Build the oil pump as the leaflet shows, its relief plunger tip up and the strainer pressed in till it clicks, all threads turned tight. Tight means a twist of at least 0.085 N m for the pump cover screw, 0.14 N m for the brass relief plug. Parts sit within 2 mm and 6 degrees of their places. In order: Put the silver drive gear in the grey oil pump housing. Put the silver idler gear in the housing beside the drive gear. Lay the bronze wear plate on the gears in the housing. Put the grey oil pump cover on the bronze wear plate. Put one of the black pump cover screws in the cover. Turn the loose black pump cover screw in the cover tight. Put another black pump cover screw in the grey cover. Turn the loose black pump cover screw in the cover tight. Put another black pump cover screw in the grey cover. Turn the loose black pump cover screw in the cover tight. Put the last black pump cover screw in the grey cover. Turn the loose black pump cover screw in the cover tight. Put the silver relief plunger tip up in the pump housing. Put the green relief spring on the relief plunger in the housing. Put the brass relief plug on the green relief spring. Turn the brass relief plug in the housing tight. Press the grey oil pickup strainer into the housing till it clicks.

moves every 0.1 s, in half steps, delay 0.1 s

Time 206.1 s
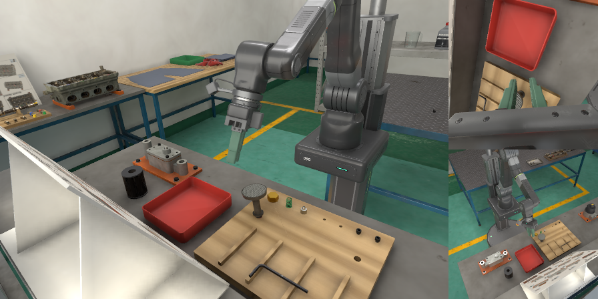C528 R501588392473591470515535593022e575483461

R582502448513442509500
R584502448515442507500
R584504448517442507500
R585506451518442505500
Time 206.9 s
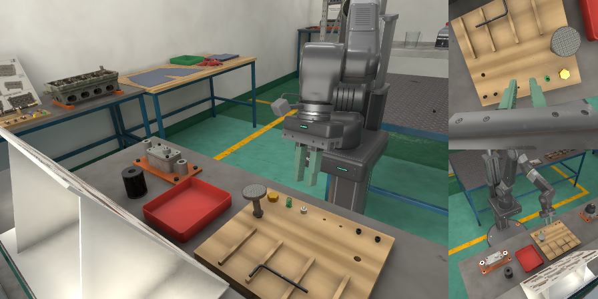C528 R538591370490597479432509573022e584485450

R581516460524442496500
R578520464524444496500
R568528469522450494500
R554536476518460495500
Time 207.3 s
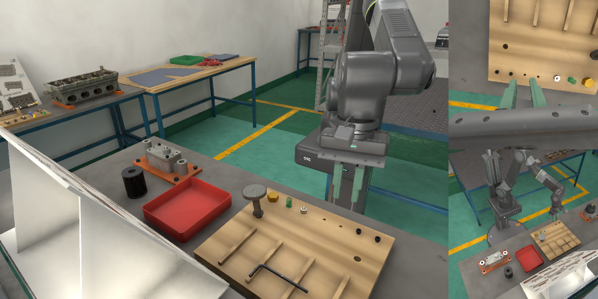C528 R555596361498600494408501540022e587490438

R535540485512474495500
R518538495506488498500
R504530502502496500500
R500522504
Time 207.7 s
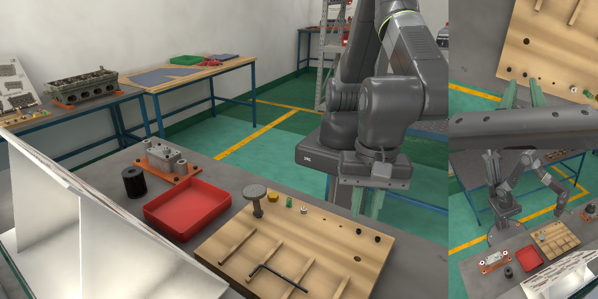C528 R560604359500600500404500528022e588495431

hold
hold
R500498502
hold
hold
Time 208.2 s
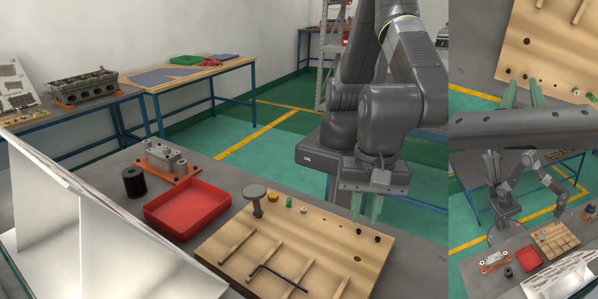C528 R560606359500600500404500528022e587495430

hold
R498498504
R496498506
hold
hold
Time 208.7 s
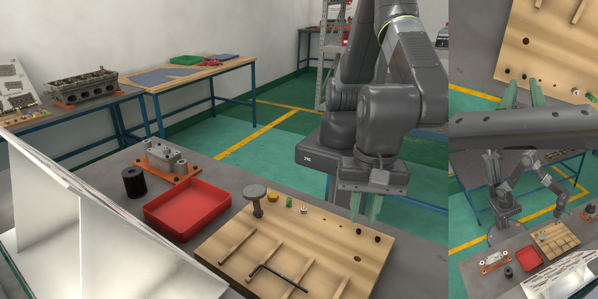C528 R559606359500600500404500528022e587495431

hold
R498508502
R498516504
R498516504
R498514504
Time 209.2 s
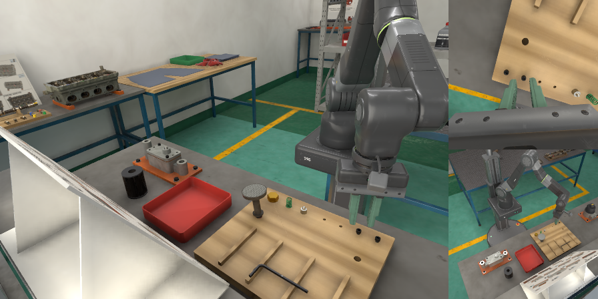C528 R559607359500600500404500528022e587496430

R500514502
R500514502
R500512502
R500508504
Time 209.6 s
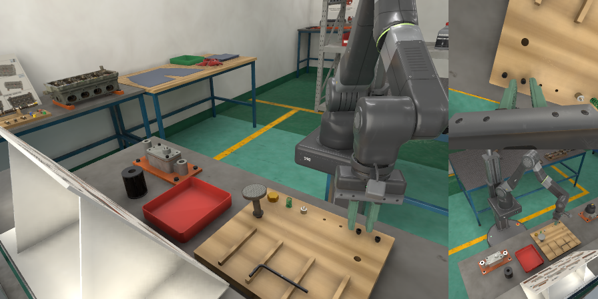C528 R559611359500600500404500528022e587497428

R500506502
R500504502
hold
hold
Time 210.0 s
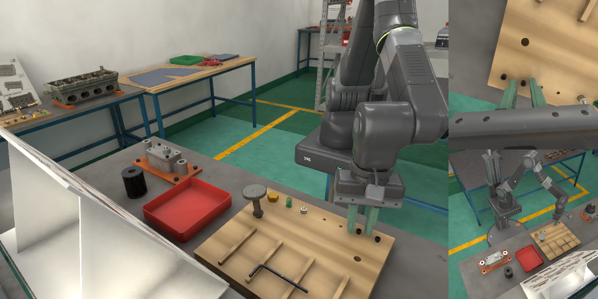C528 R559613359500600500404500528022e587498427

R500498502500500500478
hold
hold
hold
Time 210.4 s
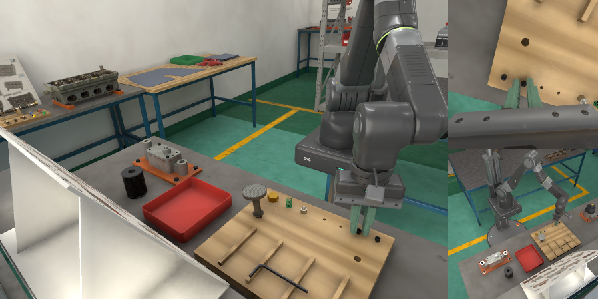C528 R559613359500600500404500528009e587498427

hold
hold
R498482504
R498464504
R498444504
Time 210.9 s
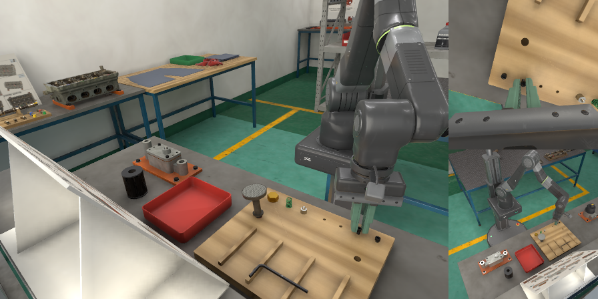C528 R559609360500600500404500528009e587496429

R492434507496498500500
R465422519488488505500
R438420533483476509500
R415436547479468514500
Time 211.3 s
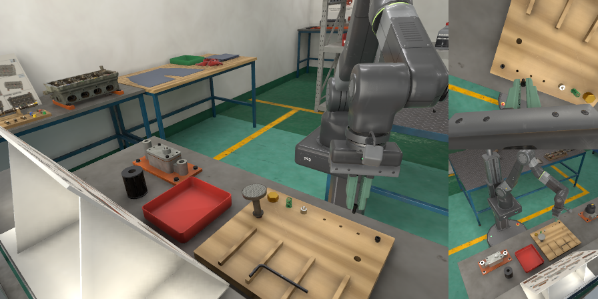C528 R554596362498600494402499522009e587491437

R400458554479464518500
R392474558482464521500
R392482562486464523500
R395486564490464527500
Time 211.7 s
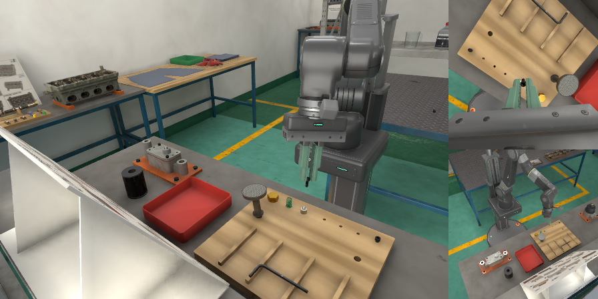C528 R529587375487596476401485493009e582484455

R395488566494464529500
R395492568500464526500
R395494570504466526500
R397496570508468525500
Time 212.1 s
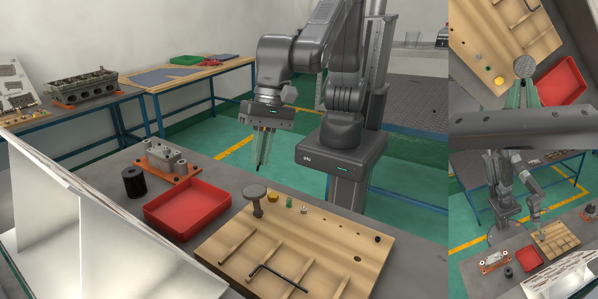C528 R505585390476592470412466467009e577482461

R397498572514468523500
R399500574517466519500
R399500576519466517500
R402502578521468512500
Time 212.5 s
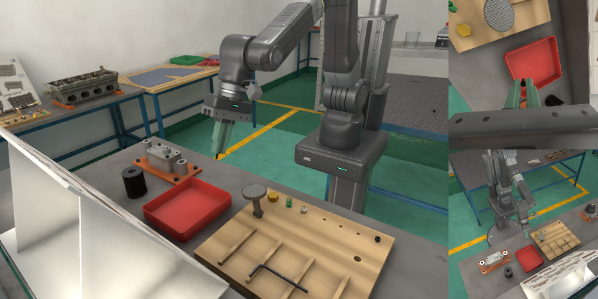C528 R486585404470591473427460445009e571483463

R404502579525466508500
R406504581526464504500
R408506581528464500500
R408506581528464494500
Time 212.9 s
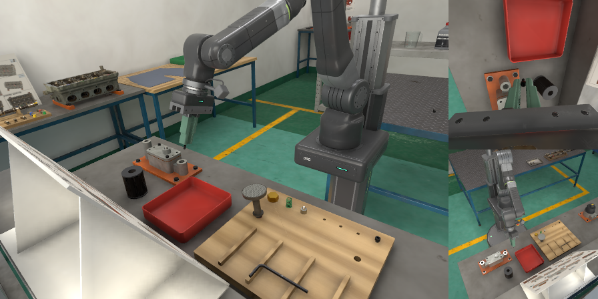C528 R464585421472594482446469421009e558487464

R410506581525464490500
R412510583523462484500
R418514580521460480500
R429520572516464479500
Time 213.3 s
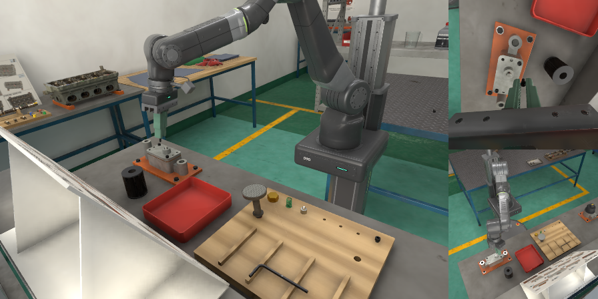C528 R442588441488599495473492404009e535500464

R444524558511472481500
R465528539507482485500
R482530521503488492500
R492526507502494496500
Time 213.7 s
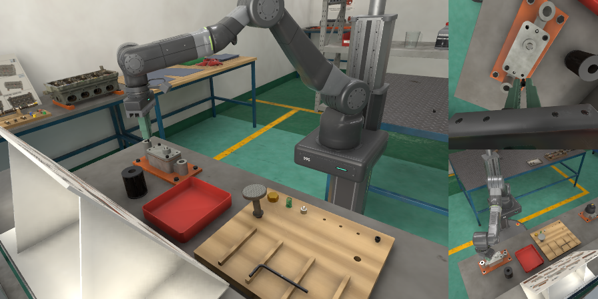C528 R433595450500600500489500401009e521512465

R500520502
hold
hold
R502498500
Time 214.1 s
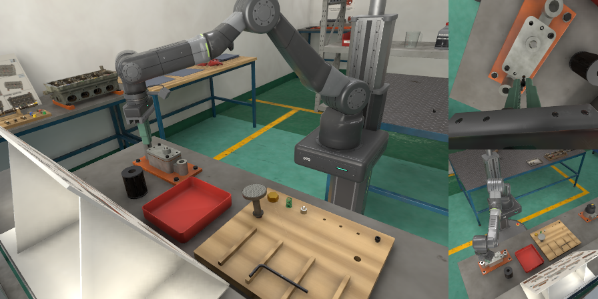C528 R432597451501600500489500401009e520513464

hold
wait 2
R504496500
R506496500
hold
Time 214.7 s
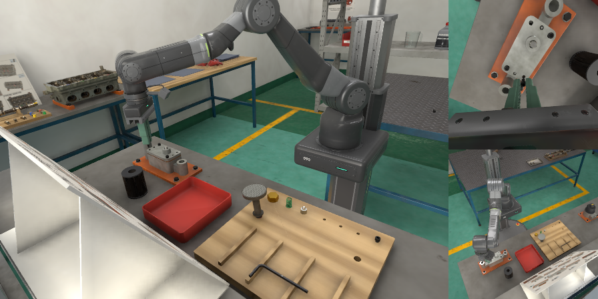C528 R432598451500600500489500401009e520513464

R504498500
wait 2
R502500500
R502502500
R504504498500500502500
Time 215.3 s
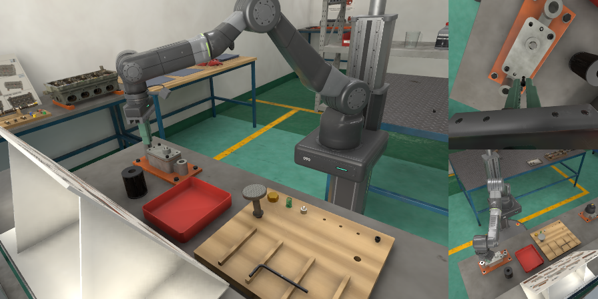C528 R433598450500600500489500401009e520513464

R504506498
R502506500
R502508502500498500500
R504508500
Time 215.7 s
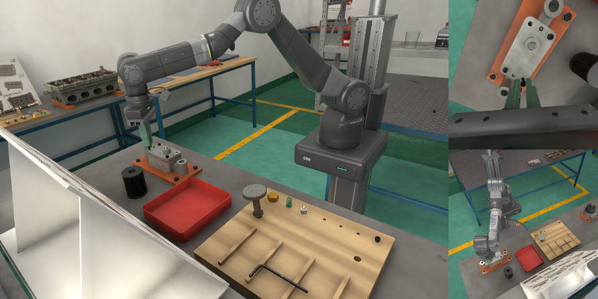C528 R432600450500600500489500401009e520514464

R504508500
R502508500
R502508500
R502508500
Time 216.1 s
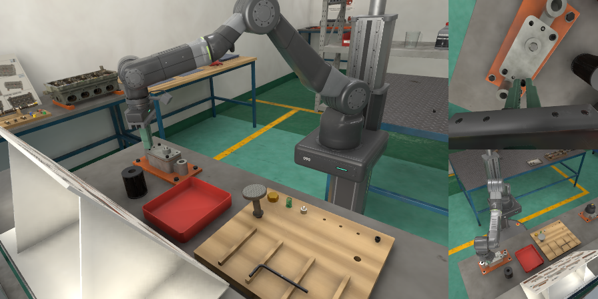C528 R433602450500600500490500401009e520514464

R504506500
R502506500
hold
hold
R502506500500548500500
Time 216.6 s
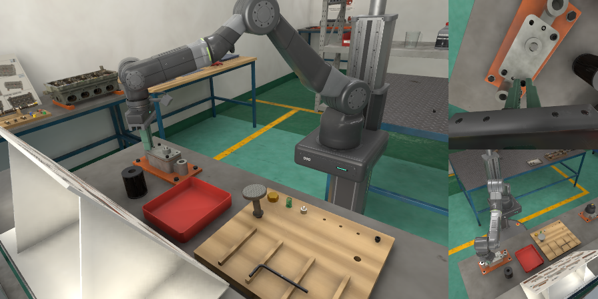C528 R433602450500600500490500401009e519514464

R502506500500596500500
R502506500500614500500
R504506500500616500500
R504506500502616500500
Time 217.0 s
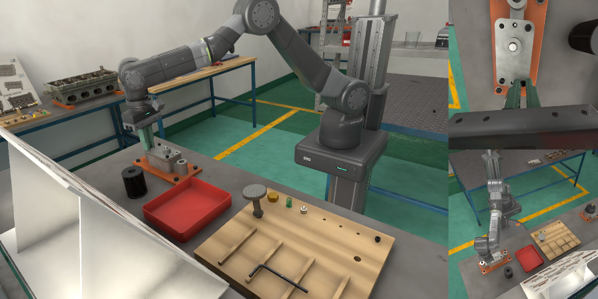C528 R433602450500600500430500429009e519514464

R504506500502614500500
R504506500500614500500
R504506500500616500500
R504506500502616500500
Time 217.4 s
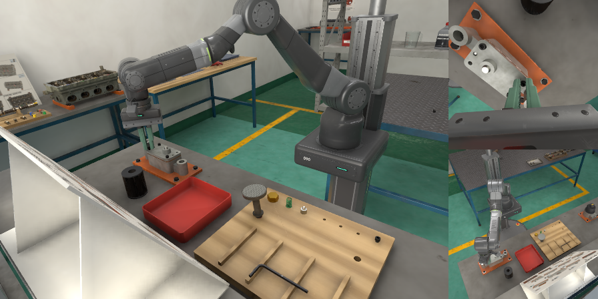C528 R433603450500600500400500507009e519514464

R504506500502616500500
R504506500500616500500
R504506500500614500500
R504506500500614500500
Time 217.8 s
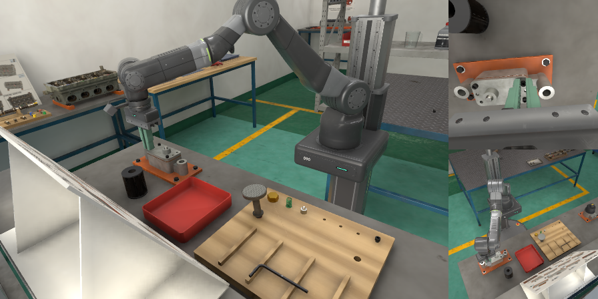C528 R433603450500600501441500581009e519515464

R504506500500616500500
R504506500500616500500
R504506500500616500500
R504506500500614500500
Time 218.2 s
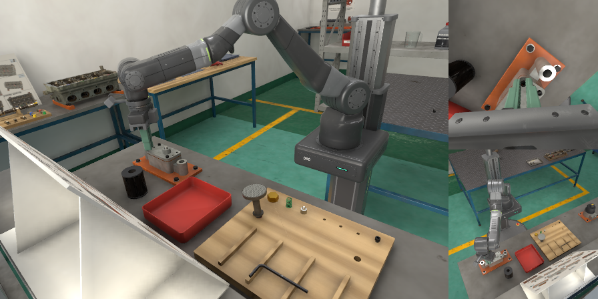C528 R433603450500600500523500597009e519515464

R504506500500614500500
R504506500500616500500
R504506500500616500500
R504506500500616500500
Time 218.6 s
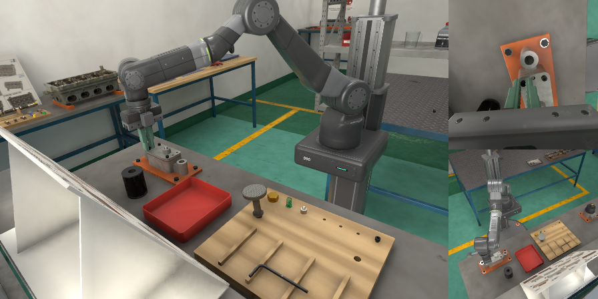C528 R433603450500600500589500546009e519515464

R504506500500616500500
R504506500500614500500
R504506500500614500500
R502506500500616500500
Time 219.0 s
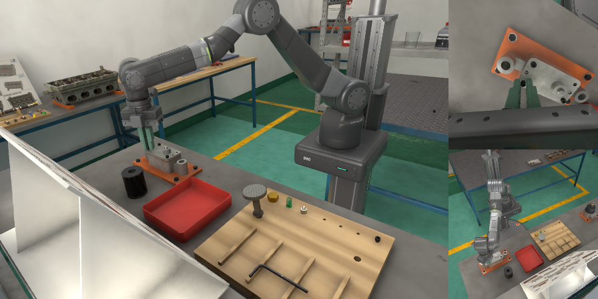C528 R433603450500600499593500463009e520514464

R502506500500608500510
R502506500500568500504
hold
hold
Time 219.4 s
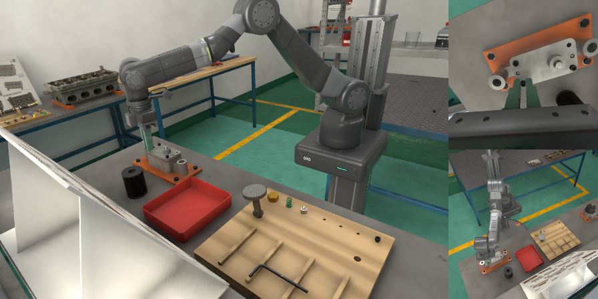C528 R433603450499600499554500416009e519514464

hold
hold
R504498502500492500500
R504498500500452500500
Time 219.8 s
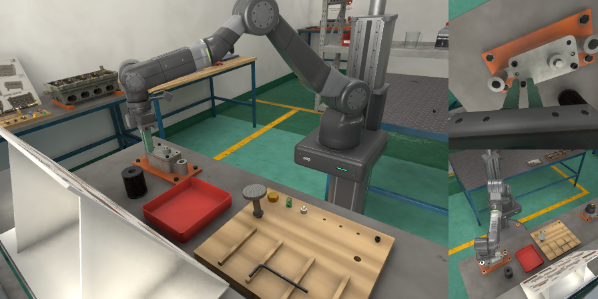C528 R432604450500600499554500416013e519515464

R504498500500406500500
R504496500500386500500
R502498500500382500500
R502498500498382500500
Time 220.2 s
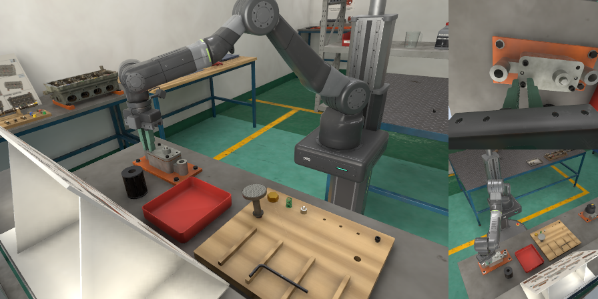C528 R433604450500600500595500469013e519515464

R504498502498382500500
R504498502500382500500
R502498500500382500500
R502498500500382500500
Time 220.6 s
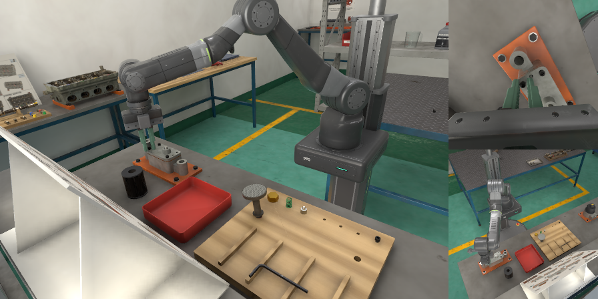C528 R433604450500600500583500555013e519515464

R502498502498382500500
R504498500498382500500
R502498500500382500500
R502498500500382500500
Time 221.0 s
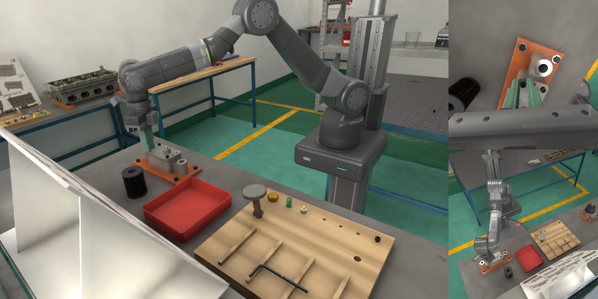C528 R433604450500600500509500600013e519515464

R502498500500382500500
R504498502500382500500
R504498500500382500500
R502498500500382500500
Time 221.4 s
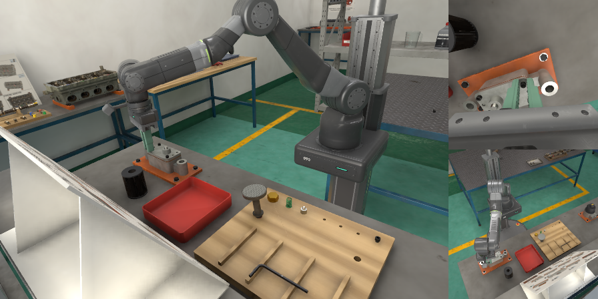C528 R433604450501600500428500569013e519515464

R502498500498382500500
R502498500498382500500
R502498502500382500500
R502498500500382500500
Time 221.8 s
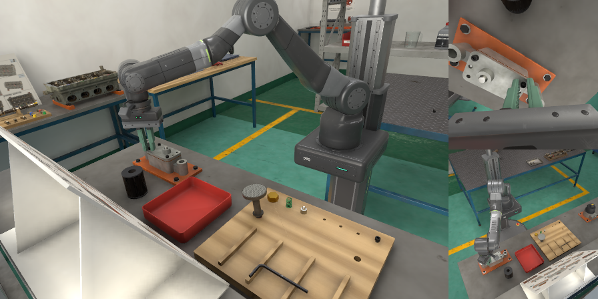C528 R433604450500600500401500487013e519515464

R504498500498382500500
R504498500498382500500
R502498500500382502500
R502498500500382502500
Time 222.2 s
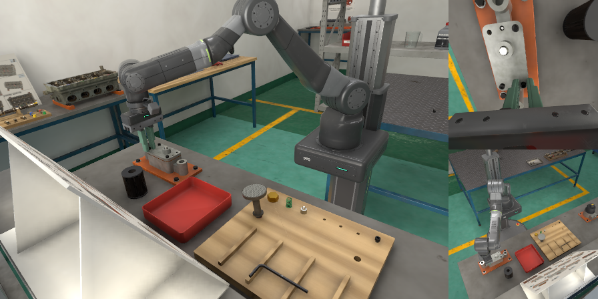C528 R433604450500600500449500414013e519515464

R504496500498390500487
R502498502498432500500
R502498502500476500500
hold
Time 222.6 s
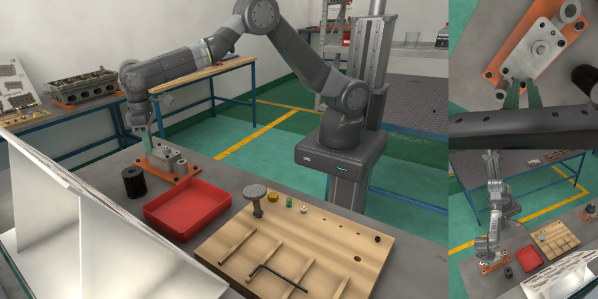C528 R433604450499600500510500400009e519514464

hold
hold
R504498500500550500500
R504498500500600500500
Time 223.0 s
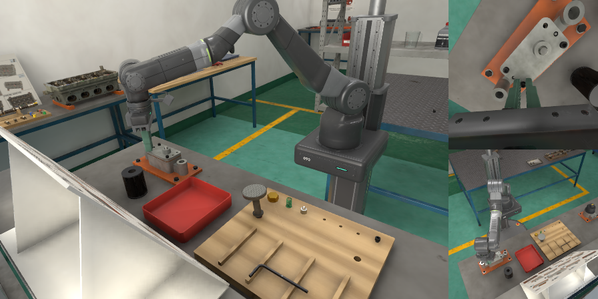C528 R433604450500600500495500400008e519514464

R504498500502616500500
R504498500502616500500
R504496500500618500500
R504496500500618500500
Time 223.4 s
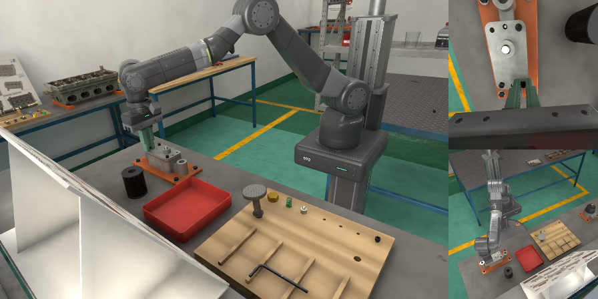C528 R433604450500600500420500441008e519514464

R504496500502618500500
R504496500502618500500
R504496500500618500500
R504496500500618500500
